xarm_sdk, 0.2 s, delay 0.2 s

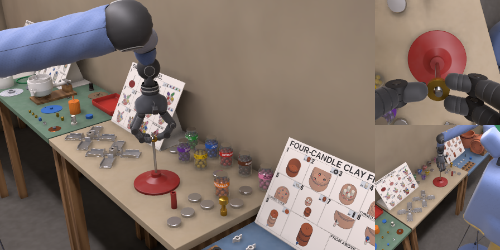R 715 -271 176, -1 0 -100, -92 39 1, 20, tips 0 -23 158, 15 19 160, -15 19 159. Base. Camera -6 -1582 899, 50 76 -41, 82 -57 -5
arm.set_servo_cartesian([715.0, -270.7, 175.9, 179.2, 0.0, -113.2])
arm.set_gripper_position(110)
arm.move_thumb(0.0, -23.4, 158.4)
arm.move_index(15.2, 18.5, 159.6)
arm.move_middle(-15.2, 19.3, 159.0)
base.move(0.0, 0.0, 0.0)

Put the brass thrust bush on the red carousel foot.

arm.set_servo_cartesian([715.1, -270.3, 177.3, 174.9, 1.7, -113.3])
arm.set_gripper_position(27)
arm.move_thumb(0.0, -20.0, 157.5)
arm.move_index(15.2, 17.5, 158.8)
arm.move_middle(-15.2, 15.9, 158.2)
base.move(0.0, 0.2, 0.0)
